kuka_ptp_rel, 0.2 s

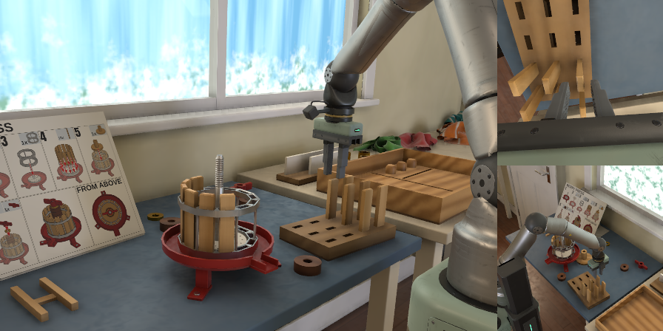R joints 124 29 9 102 -6 49 -106, -191 -456 146, 0 0 -100, -11 -99 0, 29. Torso joints 489. Base. Camera 787 207 434, -70 -67 -23, -70 71 3

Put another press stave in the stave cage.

PTP_REL {A1 -0.51, A2 1.48, A3 -0.57, A4 0.56, A5 -0.38, A6 -1.67, A7 0.80}
